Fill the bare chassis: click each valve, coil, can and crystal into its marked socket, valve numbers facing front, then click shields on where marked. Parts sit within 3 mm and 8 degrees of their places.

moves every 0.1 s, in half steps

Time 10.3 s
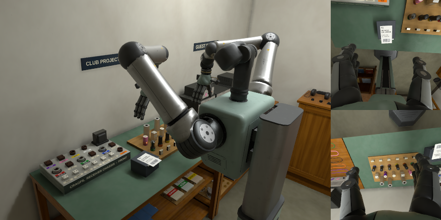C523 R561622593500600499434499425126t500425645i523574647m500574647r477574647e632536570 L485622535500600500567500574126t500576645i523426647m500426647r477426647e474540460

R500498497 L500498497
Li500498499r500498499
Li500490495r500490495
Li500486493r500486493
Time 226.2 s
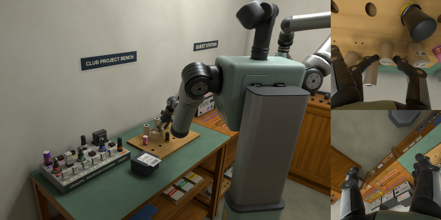C523 R663587593499600499401499486126t500425645i523574647m500574647r477574647e703502529 L502695628475594522435501424033t500526644i523399630m500476646r477398630e523642530

L499500499t500479493i500501501m500531487r500503502
Lt500465483i500506505m500549469r500505504
Lt500462479m500550463r500505504
L499496499t500463480i500506505m500548466r500506504
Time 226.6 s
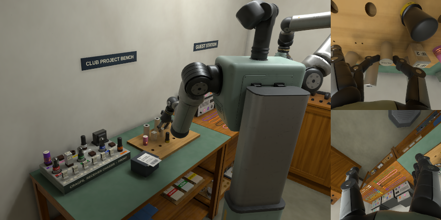C523 R663587593499600499401499486126t500425645i523574647m500574647r477574647e703502529 L502695629475594522435501424024t500523644i523403634m500481645r477407637e523642530

L500490497t500469485i500506505m500542474r500507505
L500482497t500475490i500507505m500536482r500507504
L499472499t500481493i500507505m500528488r500503502
L496464499t500482494i500506504m500526489r500500499
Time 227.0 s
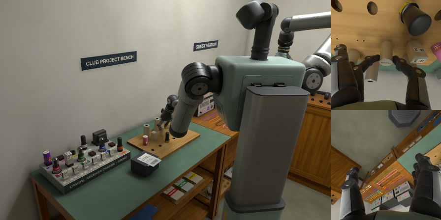C523 R663587593499600499401499486126t500425645i523574647m500574647r477574647e703502529 L502690629475594523435501424025t500523644i523410639m500480646r477415642e521642530

L483456503i500505503m500527488r500501500
L467450507t500480493i500502501m500530486r500500499
L443452514t500476490i500501501m500535482r500503502
L425462521t500472487i500502501m500540477r500504502
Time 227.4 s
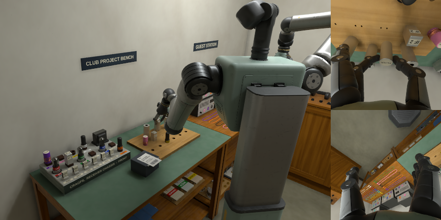C523 R663587593499600499401499486126t500425645i523574647m500574647r477574647e703502529 L493681631475594523435501424025t500523644i523413641m500480646r477416642e516639533

L407468525t500469485i500502501m500545472r500505502
L400474527501500499500t500465482i500500499m500548467r500502501
L395480522t500463478i500501500m500552461r500502501
L395484517i500502501r500503501
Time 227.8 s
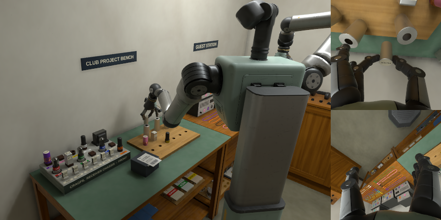C523 R662587593499600499401499486126t500425645i523574647m500574647r477574647e703502529 L471676637476594523435501424024t500522644i523415642m500480645r477420644e512633540

L391486507i500505503r500502501e479464535
L391488498503500500500t500464479r500502500
L394492481
L400494464503500500500
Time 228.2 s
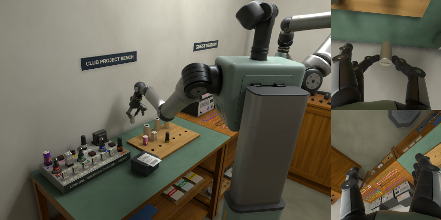C523 R662587593499600499401499486126t500425645i523574647m500574647r477574647e703502529 L448675636476594524435502424024t500522643i523420645m500480645r477423645e506626545

L413496440t500466481m500550464
L425496422501502499500t500471486i500502500m500545472r500503502
L442496408t500476490i500503501m500538479r500505502
L458496401t500482493i500503501m500531486r500505502
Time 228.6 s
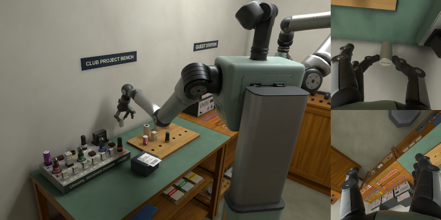C523 R662587593499600499401499486126t500425645i523574647m500574647r477574647e703502529 L433675619477594525434504425025t500522644i523422645m500480646r477426646e501631537

L471500394t500478491i500503501m500536481r500501501
L478500392t500473488m500541477r500498499
L485500394501500499500t500469485i500501500m500545471r500497499
L489500392t500466482i500499499m500549466r500497499
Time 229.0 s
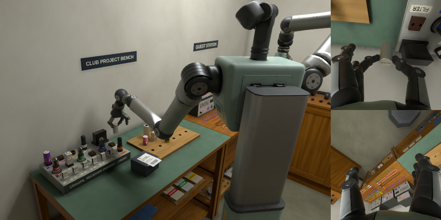C523 R662587593499600499401499486126t500425645i523574647m500574647r477574647e703502529 L428675596478594526434505425025t500522644i523425646m500480646r477425646e503641523

L492500404t500463479i500498499m500552460
L495500418
L499502436
L497502455
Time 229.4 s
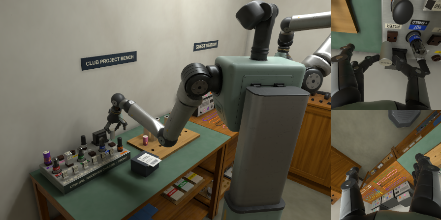C523 R662587593499600499401499486126t500425645i523574647m500574647r477574647e703502530 L427676579478594526434505425024t500522643i523423645m500480646r477423646e508646513

L499506476
L500510492
hold
hold
